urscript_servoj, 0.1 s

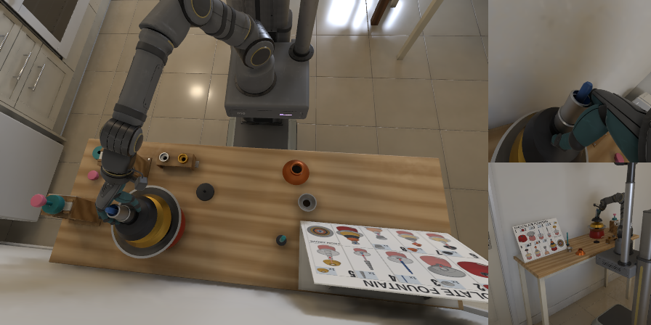R joints 60 30 42 83 -39 32 57, 578 -271 218, 33 17 -93, 57 -82 5, 42, tips 13 11 104, 17 66 105, 3 66 105. Torso joints 524. Base. Camera 642 74 823, -33 -11 -94, -8 99 -8
servoj([1.0496, 0.5322, 0.7271, 1.4487, -0.6812, 0.5603, 1.0028])
rq_move(123)
set_thumb([0.013, 0.011, 0.104])
set_index([0.017, 0.066, 0.105])
set_middle([0.003, 0.066, 0.105])
set_torso([0.524])
set_base([0.000, 0.000, 0.0000])

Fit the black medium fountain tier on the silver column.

servoj([1.0445, 0.5340, 0.7170, 1.4610, -0.6889, 0.5457, 1.0132])
rq_move(171)
set_thumb([0.013, 0.027, 0.102])
set_index([0.017, 0.054, 0.103])
set_middle([0.004, 0.062, 0.105])
set_base([0.000, 0.000, -0.0005])
